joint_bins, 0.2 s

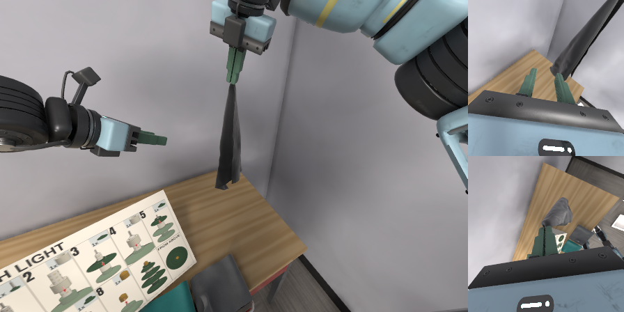R joints 133 12 -82 63 -79 98 85, 523 -46 1397, 37 15 -92, -44 -84 -32, 2. L joints 131 60 -99 127 -103 47 45, 465 149 1274, 68 -50 -53, -59 -81 1, 37. Torso joints 508. Base. Head -6 34. Camera 113 -8 1451, 82 -8 -57, -10 -100 0

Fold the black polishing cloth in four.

130 130 128 127 127 128 130 1 121 124 129 130 119 119 132 85 128 128 128 128 128 128
